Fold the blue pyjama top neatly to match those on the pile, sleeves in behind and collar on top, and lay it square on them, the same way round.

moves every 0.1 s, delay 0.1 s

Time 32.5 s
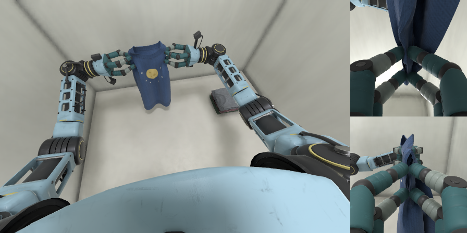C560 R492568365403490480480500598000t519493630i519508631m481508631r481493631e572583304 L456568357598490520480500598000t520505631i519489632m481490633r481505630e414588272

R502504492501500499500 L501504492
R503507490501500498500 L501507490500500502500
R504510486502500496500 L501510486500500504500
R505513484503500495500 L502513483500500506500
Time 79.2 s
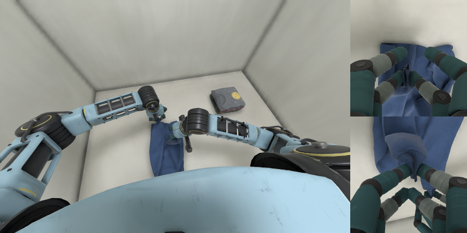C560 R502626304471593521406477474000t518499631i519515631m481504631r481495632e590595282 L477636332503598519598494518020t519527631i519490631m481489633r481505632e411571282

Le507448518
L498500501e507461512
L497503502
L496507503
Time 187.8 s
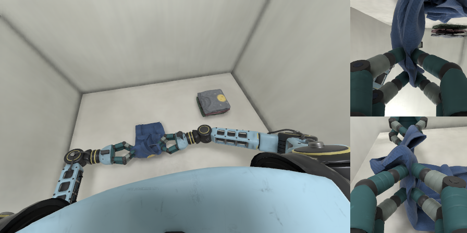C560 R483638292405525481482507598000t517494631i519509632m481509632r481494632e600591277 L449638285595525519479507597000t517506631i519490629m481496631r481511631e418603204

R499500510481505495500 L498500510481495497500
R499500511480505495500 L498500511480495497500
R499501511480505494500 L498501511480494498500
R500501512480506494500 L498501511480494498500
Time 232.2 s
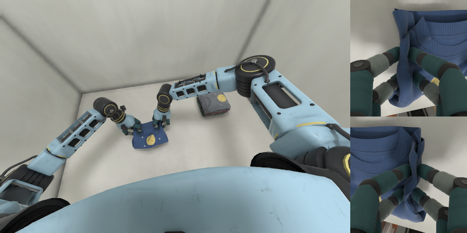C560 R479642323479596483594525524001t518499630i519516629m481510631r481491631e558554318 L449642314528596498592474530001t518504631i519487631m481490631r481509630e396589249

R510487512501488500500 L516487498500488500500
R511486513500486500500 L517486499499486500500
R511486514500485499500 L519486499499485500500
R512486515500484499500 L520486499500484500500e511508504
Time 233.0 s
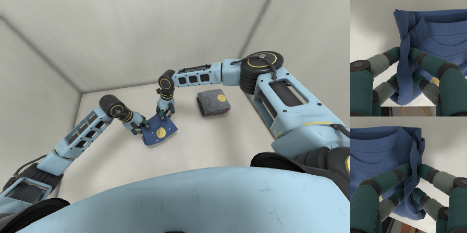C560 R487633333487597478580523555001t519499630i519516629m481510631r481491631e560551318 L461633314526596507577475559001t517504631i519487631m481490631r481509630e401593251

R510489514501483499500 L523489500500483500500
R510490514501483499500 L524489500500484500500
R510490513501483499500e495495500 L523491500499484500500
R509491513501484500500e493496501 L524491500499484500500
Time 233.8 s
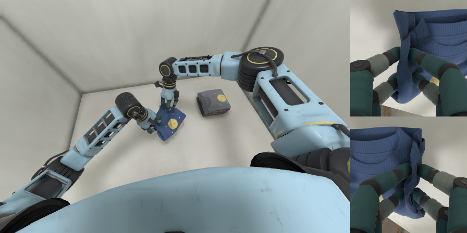C560 R493627342497597476556521580001t519499630i519516629m481510631r481491631e558549319 L476627315522596515551476583001t517504631i519487631m481490631r481509630e411598257

R508494511501483500500 L524494502500484500500e512493521
R508494511501484500500 L524494503500484500500e513492521
R508495510501484500500 L525495504499484500500e514492522
R508495510501483499500 L526495504499484500500e515491522
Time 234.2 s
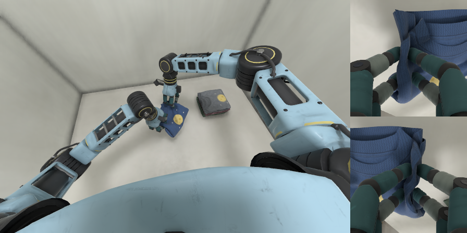C560 R496625346502597477539521590001t519499630i519516629m481510631r481491631e556548319 L484625317518597518534476591000t517504631i519487631m481490631r481509630e416596263

R507496509501483499500 L526496504500483500500e516490522
R507496508501483500500 L525496504500483500500e517489521
R507497508501484500500 L525497505500484499500e518488520
R507498507502484500500 L525497505500484499500e519488520
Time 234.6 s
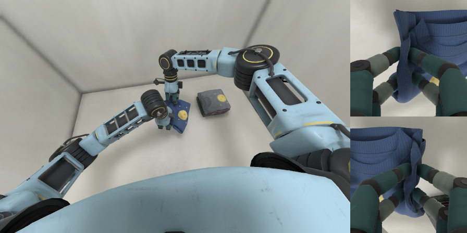C560 R498624350507597479521520596001t520499630i519516629m481510631r481491631e554548319 L492624318514597521516477596000t517504631i519487631m481490631r481509630e421593271

R507498507502484500500 L525497506500484499500e520487520
R507498506501484500500 L524498505500485500500e520486519
R506498506501485500500 L522498505500486500500e519485518
R505499505501487500500 L520498505500487500500e518487515
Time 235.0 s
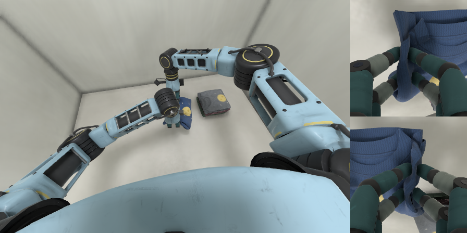C560 R501624353510598482503518598001t520499630i519516629m481510631r481492631e554547319 L501623321510597523498477597000t518504631i519487631m481490631r481509630e428588277

R505499504501489500500 L517498504500488499500e516489512
R504499503501490500500 L515499504500490499500e515491509
R504499502501491500500 L513499503500492499500e513492508
R502499501501493500500 L510499503500493499500
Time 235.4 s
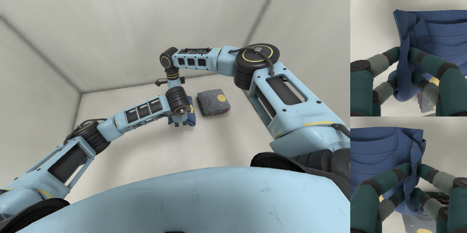C560 R502624355513598484489518598001t520499630i519516629m481510631r481492631e554547318 L507623323507597523485478596000t518504631i519487631m481490631r481508630e433584282

R502499500500494500500 L508499502500495500500
R501498500500496500500 L506499501500496500500
hold
hold
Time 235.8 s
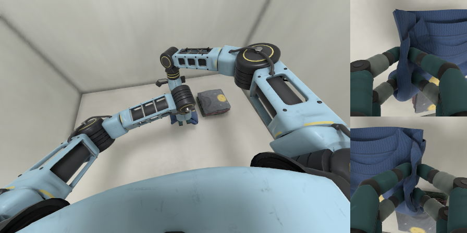C560 R503623355514598485482517597001t520499630i519516629m481510631r481492630e554547319 L510623324505597524478478595000t518504631i519487632m481490631r481508630e437583283

R500499499
L500499499
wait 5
L499499498
R499499498 L498499498
hold
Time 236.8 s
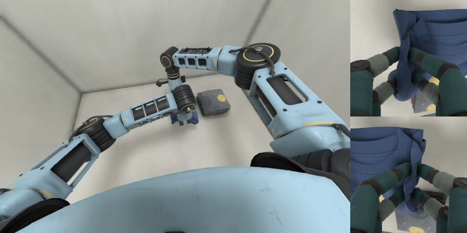C560 R503623356514598485481517597001t520499630i519516629m481510631r481492630e554547319 L511623324505597524478478595000t518504631i519487632m481490631r481508630e438583283

hold
hold
hold
R500499499
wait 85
R500497499 L500498499
R501495499 L501495499
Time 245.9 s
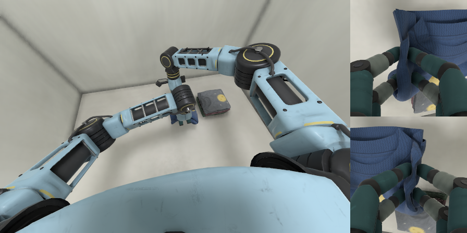C560 R503623355514598485481517597001t520499630i519516629m481510631r481492630e554547319 L510623324505597524478478595000t518504631i519487632m481490631r481508630e437583283

R502491500 L502491500
R503488501500499500500 L503488501e502490506
R504486502r500541465 L504487501e501487508
R504487501 L504487501e501486509
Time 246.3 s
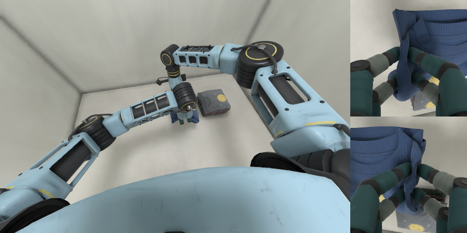C560 R504620356514598485481517597001t520499630i519516629m481510631r481492630e555545319 L511620325505597524478478595000t518503631i519487632m481490631r481508630e438580285

R503489501 L503489501e501489507
R502491500 L502491501500499499500
R501494500
hold
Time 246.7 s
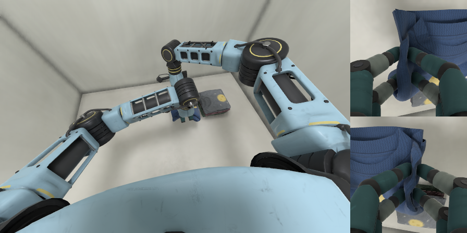C560 R505617357514598485481517597001t520499630i519516629m481510631r481492630e556544319 L512617325505597524477478595000t518503631i519487632m481490631r481508630e438577287

hold
hold
hold
B501497500
B503489500
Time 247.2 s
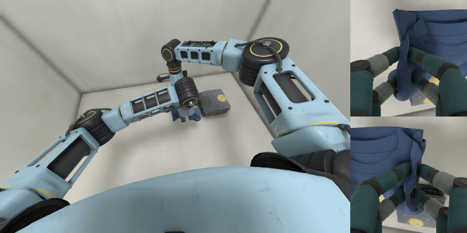C560 R505617357514598485481517597001t520499630i519516629m481510631r481492630e556544319 L512617325506597524477478595000t518503631i519487632m481490631r481508630e438577287

B506477500
L503500500 B509466500
B512457500
B514450499
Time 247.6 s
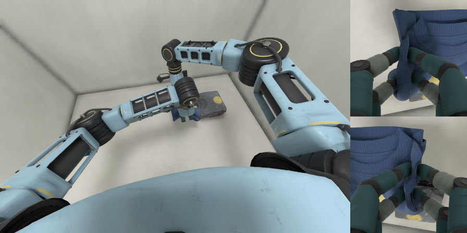C560 R506617357514598485481517597001t520499630i519516629m481510631r481492630e555544318 L513617326506597524477478595000t518503631i519487632m481490631r481508630e438577287

B516445499
B516442500
B516441500
B516442500
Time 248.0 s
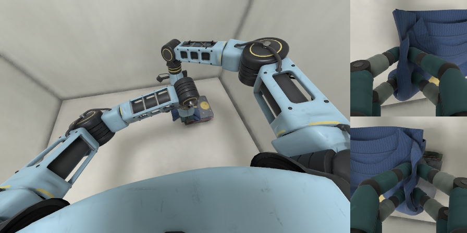C560 R505617357514598485481517597001t520499630i519516629m481510631r481492630e553544317 L512617325506597524477478595000t518503631i519487632m481490631r481508630e436577285

B515447500
B513453499
B511461499
B508471500
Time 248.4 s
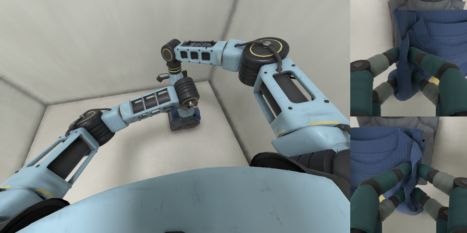C560 R505617357514598485481517597001t520499630i519516629m481510631r481492630e553544317 L512617325505597524477478595000t518503631i519487632m481490631r481508630e435577285

B505482500
hold
hold
B500500500
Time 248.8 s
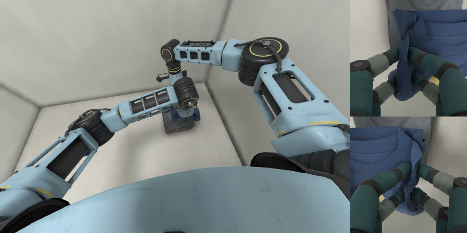C560 R504617356514598485481517597001t520499630i519516629m481510631r481492630e555544318 L511617325505597524477478595000t518503631i519487632m481490631r481508630e437577286

hold
hold
hold
hold
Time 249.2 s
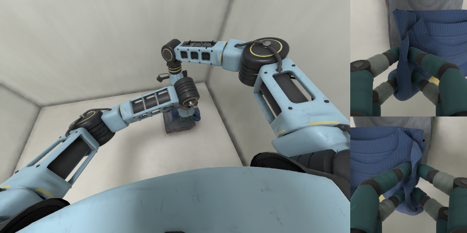C560 R505617357514598485481517597001t520499630i519516629m481510631r481492630e556544319 L512617325505597524477478595000t518503631i519487632m481490631r481508630e438577287

hold
hold
hold
hold
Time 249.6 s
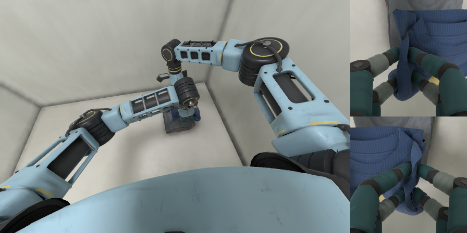C560 R505617357514598485481517597001t520499630i519516629m481510631r481492630e556544319 L512617325506597524477478595000t518503631i519487632m481490631r481508630e439577287

hold
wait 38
L499500499
R499500498 L499501499
R498502498 L498502499
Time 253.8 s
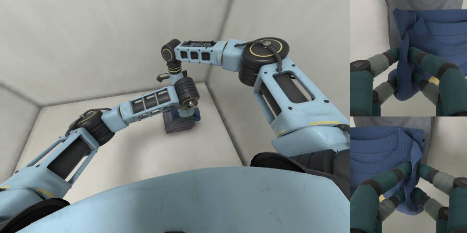C560 R505617357514598485481517597001t520499630i519516629m481511632r481492630e556544319 L512617325506597524477478595000t519503631i519487632m481490631r481508630e438577287

R497504498 L497504498
R496506499 L496506498500499500500
R495507499500499500500 L495508498
R494509499 L494509498
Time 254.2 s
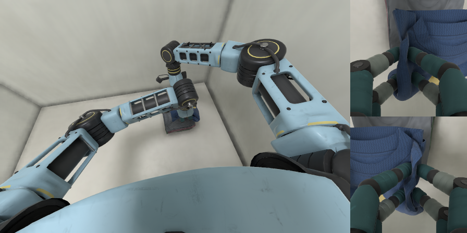C560 R504618357514598485481517597001t520499630i519516629m481511632r481492630e555545319 L511618325505597524477478595000t519503631i519487632m481490631r481508630e438578286

R493510498 L494510498500499500500
R493511498501499500500 L494510498
R494510498501499500500 L494511498
R494510498 L494511498
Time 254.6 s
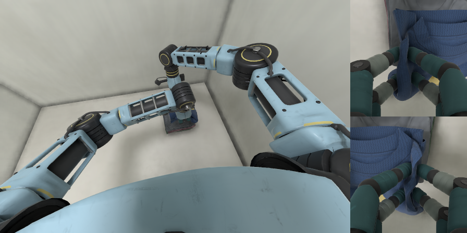C560 R502622357514598485480517596001t520499630i519516629m481511632r481492630e553547318 L509622325505597524476478595000t519503631i519487632m481490631r481508630e436579286

R495510498 L494511498
R495511498500499501500 L495510498
R495510498 L495510498500499500500
R495510498 L496510498500499501500
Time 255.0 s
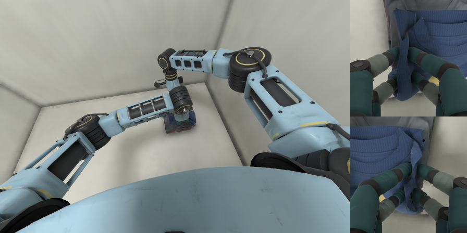C560 R501626356514598485479517596001t520499630i519516629m481511632r481492630e550549318 L508626325505597524476478595000t519503631i519487632m481490631r481508630e434581284

R496510498500500501500 L496510498
R496510498500500502500 L496510498500500502500
R496510498500500503500 L496510498
R497510498 L496510498499500502500
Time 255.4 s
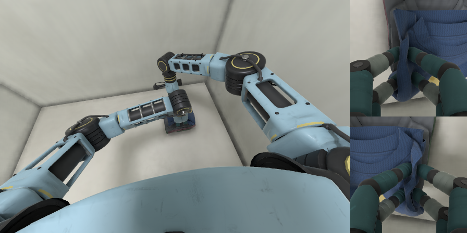C560 R499630356512598485479517596001t520499630i519516629m481511632r481492630e549552318 L506630325503597524476478594000t519503631i519487632m481490631r481508630e434582284

R497509498500500503500 L496510498499500502500
R497509498 L497509498499500502500
R497509498500499503500 L497509498500499502500
R497509498 L497509498500499502500
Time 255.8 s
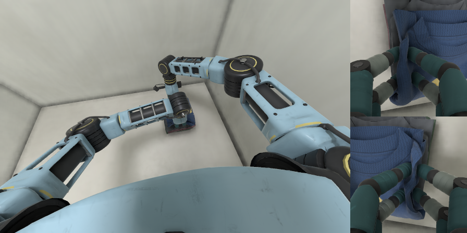C560 R498633356509598485479517596001t520499630i519516629m481511632r481492630e548554317 L505633325501597523477478595000t519503631i519487632m481490631r481508630e434583283

R497508498499500502500 L497509498500499502500
R497507498499500502500 L498508498500500502500
R498507498500500503500 L498507498500500502500
R499507498 L498507498499500502500
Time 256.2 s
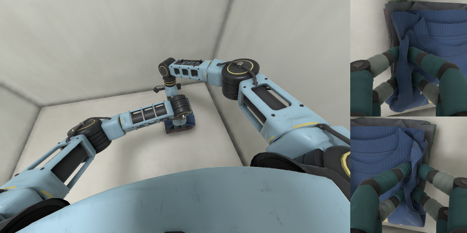C560 R497636356507598483478518596001t520499630i519516629m481511632r481492630e547556317 L504636324499597522477478595000t519503631i519487632m481490631r481508630e434583283

R499506498500500502500 L498506499499500502500
R499505498 L499505499500500502500
R499504499500500502500 L499504499
L499502499500500501500t500470478
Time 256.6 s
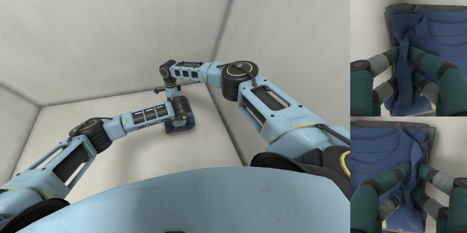C560 R496639356505599483478517596001t520499630i519516629m481511632r481492630e547558317 L504639324496597522478478595000t519503631i519487632m481490631r481508630e435584283

R500502499 L499502499
R500501498
hold
hold
hold
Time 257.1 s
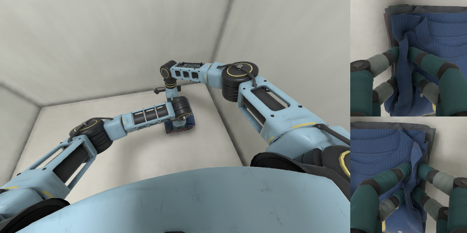C560 R496639356504599484478517596001t520499630i519516629m481511632r481492630e548558317 L503639324496598522478478595000t519503631i519487632m481490631r481508630e435584283

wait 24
R500500500t499525481i500463476m500457466r500538469 L500500497499500500500t500473480i500543467m500540467r500462469
R499500502t499510492i500477489m500473483r500522486 L501500496498500500500t500488491i500527484m500525484r500477486
R499500503501500500500t499488500i500497500m500500497r500497499 L501500495497499500500t500510499i500502496m500500497r500503498
R499500503502500501500t499479501i500507502m500512499r500485501 L501500495497499499500t500519501i500490500m500488500r500514501
R499500503503500501500t499479502i500510503m500513500r500483502 L501500495497500499500t500519501i500487500m500486500r500515501
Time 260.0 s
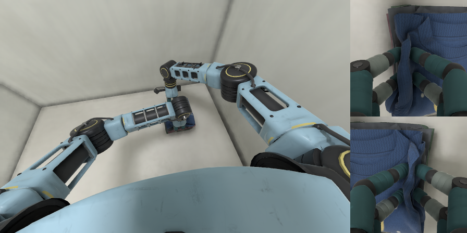C560 R496639357504599484478517596006t519492630i519514629m481512631r481490630e547558316 L504639323496598519478480595005t519509629i519488630m481488630r481512630e436584283

R499500502m500513500r500484501 L501500495497500499500t500514501m500486501r500514501
R499500503503500500500t500496500i500504501m500505500r500488500 L501500495497500499500t500504501i500495501m500495501r500507501
R499500503t500501500m500501500 L501500494497500499500t500499500r500501500
R499499504503500501500i500497499m500498500r500499500 L501500493496500499500t500494499i500509498m500510498r500490498
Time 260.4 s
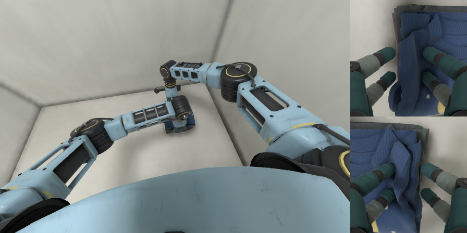C560 R496639358503599487478514597031t519475631i519523631m481524631r481473631e547558316 L504639322497599516477484596033t519525631i519476631m481475631r481525631e436584282

R499499504t500508498i500487496m500488497r500514497 L501499493t500486495i500522492m500522492r500478492
R499499504502500501500t500514495i500477491m500478492r500526492 L501499493497500500500t500483494i500526489m500526489r500473490
R499499504502500500500t500515494i500477490m500478491r500526491 L501499493497500500500t500491497i500514495m500514495r500485495
R499498505502500500500t500508498i500489496m500489496r500513496 L501499493496500499500t500498501i500502501m500504500r500495500
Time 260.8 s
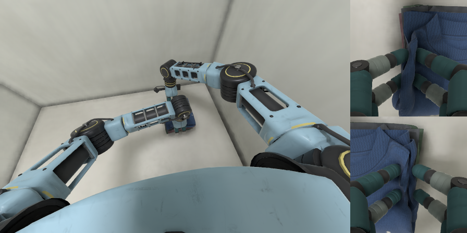C560 R495639360502599489478511597005t519486628i519508626m481510627r481488627e547558316 L504639320497599512477487597002t519512627i519494625m481492626r481510627e436584282

R499498505503500500500t500502501i500500502m500500501r500502501 L501498493496500499500t500501502i500498503m500500502r500498501
R498498506t500500501i500504503m500502502r500499502 L501498492i500497503m500499502r500499501
R498499507t500499501i500504503m500503503r500498502 L502499490t500500501i500497502m500498501
R498499507t500499501i500504503m500504503r500497502 L502500490t500500501i500497501m500498501r500499500
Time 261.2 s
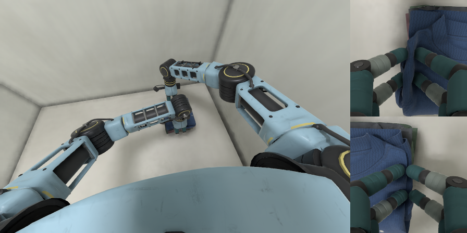C560 R495639362502600491477509597002t519487629i519506627m481508627r481491628e546558316 L505639318498600508477491597006t519514629i519492629m481490629r481512629e436585282

R498499507t500499501i500504502m500504502r500497502 L502500490t500501501m500498501r500500501
R498499507i500503502m500503502r500497502 L502499491i500498501
R498498507t500500501i500503501m500503501 L502498491m500498501
R498498507t500500501i500502501r500498501 L501498491
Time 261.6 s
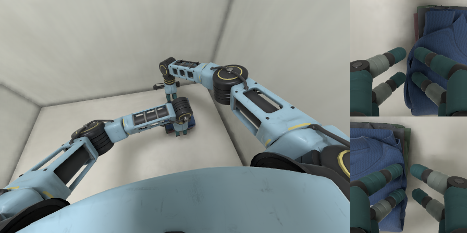C560 R494639365502600491477509597009t519485630i519510630m481512630r481487630e541559315 L506639315498600508477492597009t519514630i519489630m481489630r481512630e436585282

R498497506 L501497491t500509501i500488502m500488502r500511501
R499495505 L501496492i500488501m500489501
R499493504 L501494493
R499490502 L501491494
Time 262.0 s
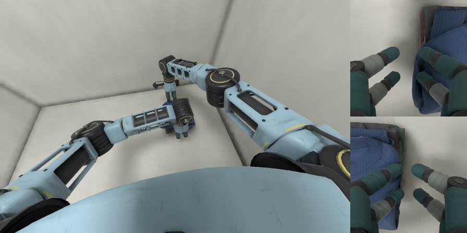C560 R493638368502600491477509597010t519485631i519511630m481514630r481486630e536560313 L506638312498600508477491597026t519522631i519479631m481479631r481521631e436586281

R500488501t500491500i500512501m500509501r500491501 L501488495
R500484500 L501485497
R501482499t500494500 L501482498
R501479498 L500480499
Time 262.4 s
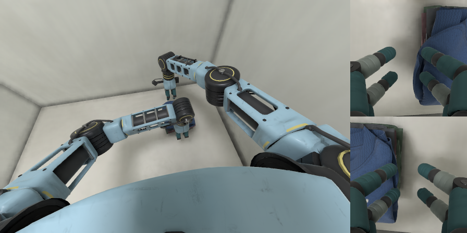C560 R493634369502600492477509597027t519477631i519521631m481521631r481479631e535559313 L506634311498600508477491597030t519523631i519477631m481477631r481523631e435585282

R501478497e510485506 L500479500
R501478496 L499479501e499490507
R501479495 L499480501e498485510
R502482495 L499482502e498485509
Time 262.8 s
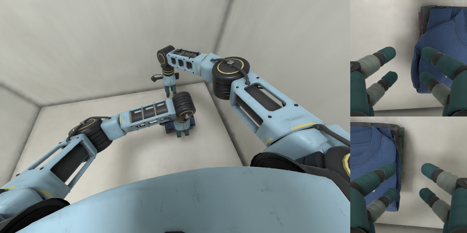C560 R493627369503600492477508597030t519477631i519523631m481523631r481477631e539554315 L506627311498600508477491597030t519523631i519477631m481477631r481523631e435583283

R501485495 L499486502
R501489496 L500489501
R501492496 L500493501
L500496500
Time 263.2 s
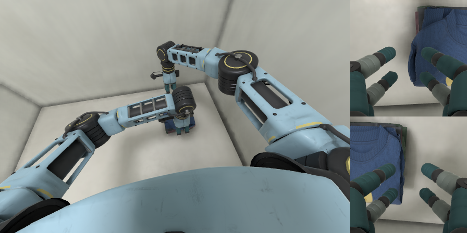C560 R493623368502600492477508597030t519477631i519523631m481523631r481477631e542550317 L506622312498600508477492597030t519523631i519477631m481477631r481523631e435579286

hold
hold
hold
L500500499501500500500t500512500i500489500m500488500r500511500
L501500498503500500500i500488500r500512500
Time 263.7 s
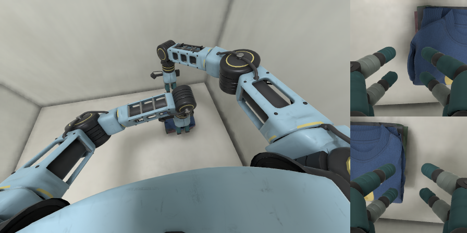C560 R494622368502600492478509597030t519477631i519523631m481523631r481477631e543550317 L506622312498600508477492597031t519524631i519476631m481477631r481524631e435579286

L502501498505500501500
L503502498508500502500
L505504498510500502500
L506506498513501503500e503494504
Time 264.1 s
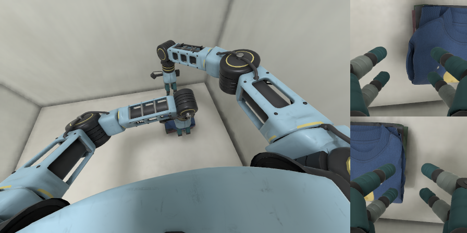C560 R494622367502600492478509597030t519477631i519523631m481523631r481477631e543550317 L507622312497599515477485596053t519535631i519465631m481466631r481534631e435579286

L507506498515501503500e504489507
L507507499517500504500e506484510
L507508499516500503500e508484509
L506508499516500503500e510487507
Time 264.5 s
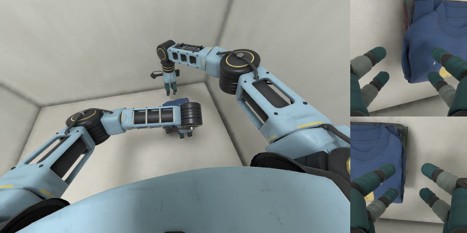C560 R494622367502600492478509597030t519477631i519523631m481523631r481477631e543550317 L509625313493595532479468592054t519535631i519465631m481465631r481535631e437576288

L506508499515500503500e511488506
L506508499514500503500e514487506
L505509499513501503500e516486506
L505509500513501503500e517485506
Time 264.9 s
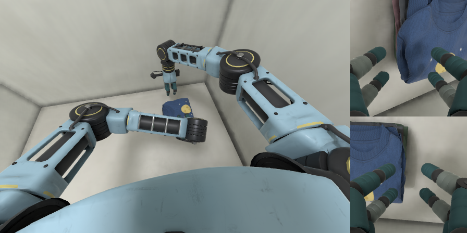C560 R494622368502600492478509597030t519477631i519523631m481523631r481477631e543550317 L511627313490587548480451585054t519535631i519465631m481465631r481535631e441571290

L504509500514500503500e518490503
L504510500514500503500
L504510500513500503500
L504510500511500503500
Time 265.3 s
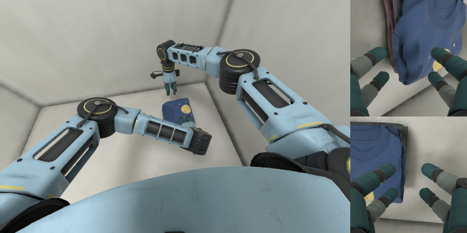C560 R494622367502600492478509597030t519477631i519523631m481523631r481477631e543550317 L513631314487578561483437576054t519535631i519465631m481465631r481535631e447568291

L503508500509500502500
L502506501507500501500
L501504503505500500500
L499503504
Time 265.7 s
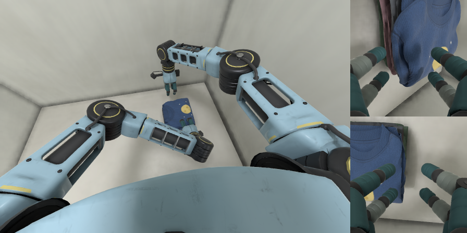C560 R494622368502600492478509597030t519477631i519523631m481523631r481477631e543550317 L514634315485571569484429569054t519535631i519465631m481465631r481535631e451569290

L498502507
L497502509
L497501510
L497500509
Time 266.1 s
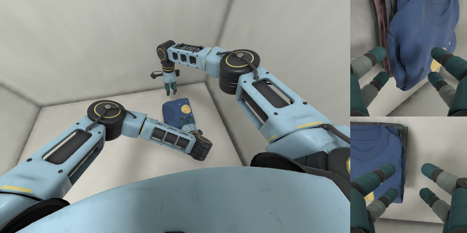C560 R494622368502600492478509597030t519477631i519523631m481523631r481477631e543550317 L513635317485570570484428568054t519535631i519465631m481465631r481535631e451569290

L498499508
L498499508
L498499508
L497499508
